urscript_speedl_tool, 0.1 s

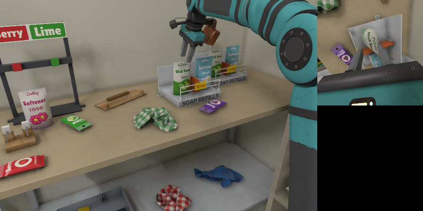R 108 249 988, -18 95 24, -41 -30 86, 39. Base. Camera 457, -1 43 90, 100 2 0

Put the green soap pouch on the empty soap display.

speedl(in_tool([0.042, -0.137, -0.106, 0.00, 0.00, 0.00]), a=5)
rq_move(165)
set_base([0.000, 0.000, 0.00])
